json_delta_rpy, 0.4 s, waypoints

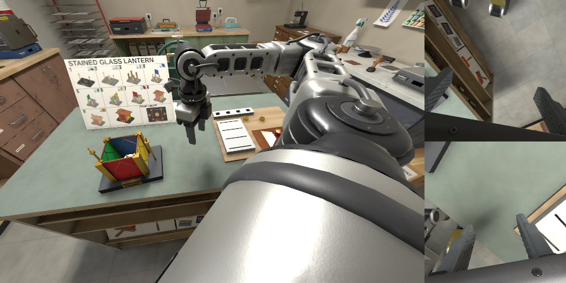R 324 -297 150, 0 0 -100, 26 -97 0, 56. L 237 148 300, 0 0 -100, 0 100 0, 110. Base. Head -53 47. Camera 88 -64 461, 41 -55 -73, -80 -60 0

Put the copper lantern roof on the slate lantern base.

{"right": {"position": {"x": -82.0, "y": -123.1, "z": -27.2}, "rotation": {"roll": 0.1, "pitch": 0.0, "yaw": -27.6}}, "left": {"position": {"x": 0.0, "y": 0.1, "z": -0.1}, "rotation": {"roll": 0.1, "pitch": 0.0, "yaw": 0.0}}, "head": {"pan": 0.1, "tilt": 0.0}}
